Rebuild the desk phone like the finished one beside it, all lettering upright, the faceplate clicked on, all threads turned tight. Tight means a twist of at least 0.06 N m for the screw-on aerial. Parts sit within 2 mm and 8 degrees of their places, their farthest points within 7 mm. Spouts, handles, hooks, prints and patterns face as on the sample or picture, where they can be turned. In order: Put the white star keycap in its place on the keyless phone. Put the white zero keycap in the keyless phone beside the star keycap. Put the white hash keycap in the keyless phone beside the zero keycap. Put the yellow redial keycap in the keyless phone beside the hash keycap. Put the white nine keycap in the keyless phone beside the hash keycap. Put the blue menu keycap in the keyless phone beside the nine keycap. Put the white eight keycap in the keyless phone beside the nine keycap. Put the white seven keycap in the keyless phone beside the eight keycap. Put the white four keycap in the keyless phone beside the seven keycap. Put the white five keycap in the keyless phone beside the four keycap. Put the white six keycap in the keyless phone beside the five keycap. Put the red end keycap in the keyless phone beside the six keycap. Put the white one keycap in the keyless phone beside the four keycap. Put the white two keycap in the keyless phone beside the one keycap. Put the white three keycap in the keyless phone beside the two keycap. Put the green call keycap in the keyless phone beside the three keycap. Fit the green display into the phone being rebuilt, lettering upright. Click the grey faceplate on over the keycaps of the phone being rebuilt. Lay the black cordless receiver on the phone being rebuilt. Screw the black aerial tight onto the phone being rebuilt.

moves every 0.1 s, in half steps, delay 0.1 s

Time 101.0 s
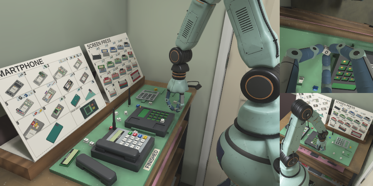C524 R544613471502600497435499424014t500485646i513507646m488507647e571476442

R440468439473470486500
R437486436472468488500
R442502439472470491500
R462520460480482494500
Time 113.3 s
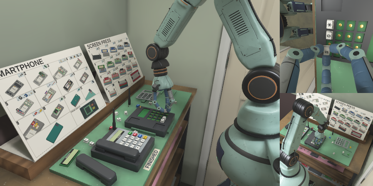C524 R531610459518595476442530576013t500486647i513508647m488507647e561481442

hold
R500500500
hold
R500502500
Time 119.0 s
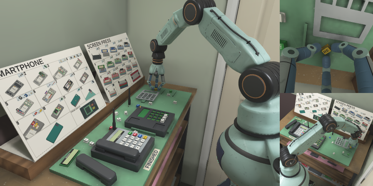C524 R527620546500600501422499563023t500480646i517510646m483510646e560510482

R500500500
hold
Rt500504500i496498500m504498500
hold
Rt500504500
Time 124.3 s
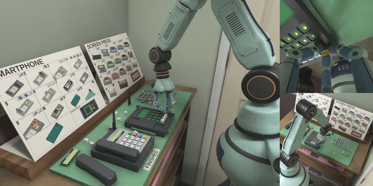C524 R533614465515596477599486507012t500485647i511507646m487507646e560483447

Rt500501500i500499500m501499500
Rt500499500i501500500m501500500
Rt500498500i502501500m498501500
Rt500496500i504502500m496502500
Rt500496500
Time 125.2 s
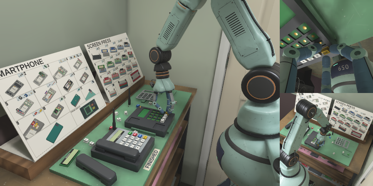C524 R533614465515596477599487506020t500481647i513508646m483509647e560483447

Ri504502501
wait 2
R498486499500494500500t500496500i508504502m497502500
R495472497499484504500i509504502
R489478488498458511500t500498500i504502501
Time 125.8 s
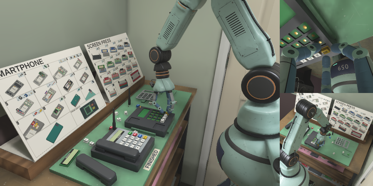C524 R533613465515596477599486508025t500479647i517511646m483510647e561482446

R482492480496432517500i499499500
R474498478494420520500t500501500
R474498478494416520500
R474500478495414518500
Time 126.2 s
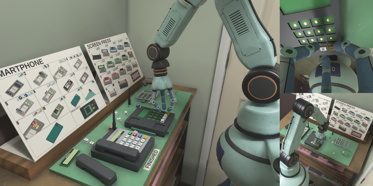C524 R529610461514597481586498551030t500477647i520512647m481511647e562480442

R476502479495416518500
R476502479494416515500
R474500478494414515500
R474500478495414514500
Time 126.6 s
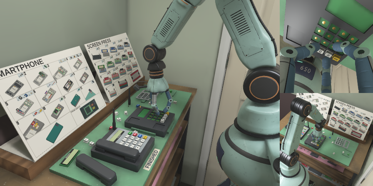C524 R523610456512598486536509593029t500477647i520511647m480511647e560480438

R474500478498412513500
R476502479497414512500
R477502477495414511500
R475500476498412511500
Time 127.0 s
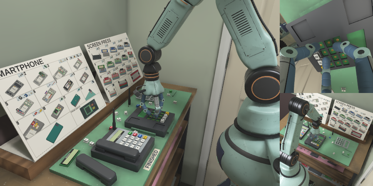C524 R517610451511599491471511595029t500477647i520511647m480511647e559480435

R474500478499412509500
R474500478498414506500
R476502479498414506500
R474502478499412504500
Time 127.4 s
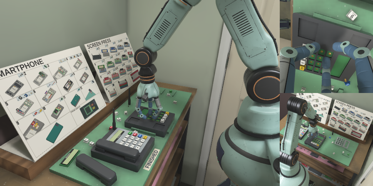C524 R512610446509600497418509556029t500477647i520511647m480511647e557480432

R475500476501414503500
R475500476499412502500
R474500478499412502500
R474500478500412500500
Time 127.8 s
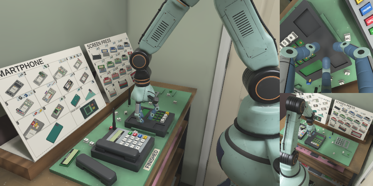C524 R506610441507600502401507492029t500477647i520511647m480511647e555481429

R476502479501412498500
R476502479501416498500
R476500479501418498500
R482500483501436498500
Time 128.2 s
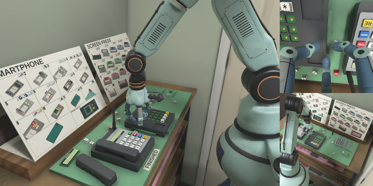C524 R501611437505600507427509432029t500477647i520511647m480511647e552482425

R488500489501458498500
R493500495501480498500
hold
hold
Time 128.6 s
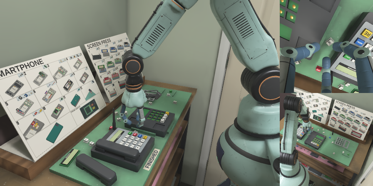C524 R497611434504599510455511412029t500477647i520511647m480511647e551483424

Rt500487501
Rt500481503
Rt500481503
Rt500480501
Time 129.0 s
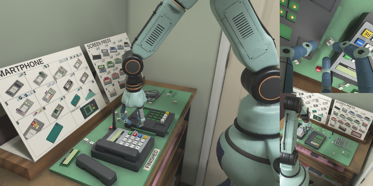C524 R497611434504599510455511412036t500467648i520511647m480511647e551483424

Rt500480500
Rt500480499
Rt500480497
Rt500480496
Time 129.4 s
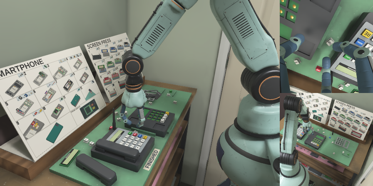C524 R497611434504599510454511412053t500442649i520511647m480511647e551483424

Rt500480494
Rt500481493
Rt500481492
Rt500485493
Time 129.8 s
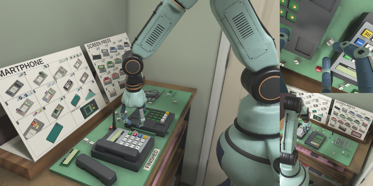C524 R497611434504599510454511412069t500417643i520511647m480511647e551483424

Rt500489495
R502504501t500492496
R502506501t500493496
R502506501t500493496
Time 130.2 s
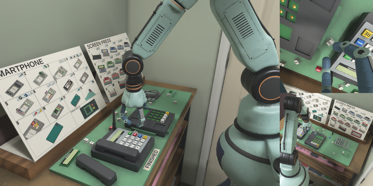C524 R498611434504599510454511412081t500400636i520511647m480511647e551483424

R502506501t500493496
R504508501500498500500t500494496
R504510501t500493494
R503510502t500492493
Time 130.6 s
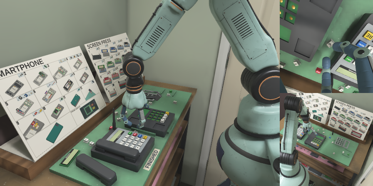C524 R498612435504599510455511411087t500391630i520511647m480511647e550484424

R503508502
R502506501t500495495
R502504501t500498498
hold
